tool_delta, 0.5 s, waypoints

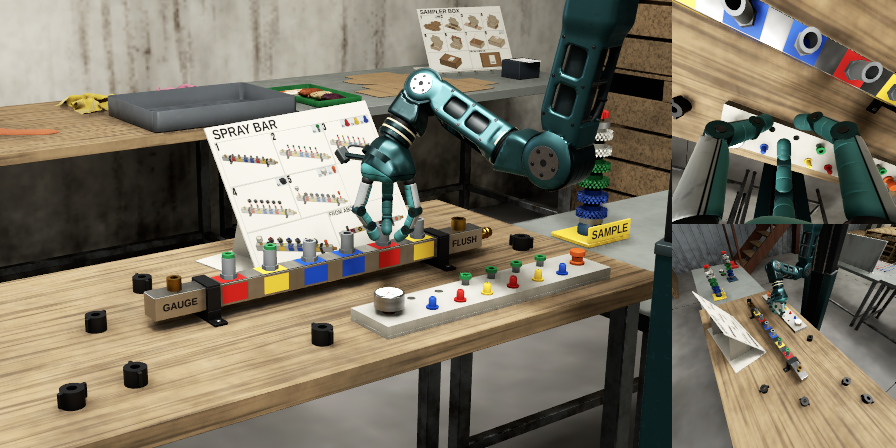R 87 523 1738, -1 100 0, 88 0 47, 29, tips 0 -23 152, 20 11 152, -20 11 153. Base. Camera 647, 0 28 96, 100 0 0

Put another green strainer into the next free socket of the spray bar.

R459599544499500500501t500500500i500500500m500500500 B500500500
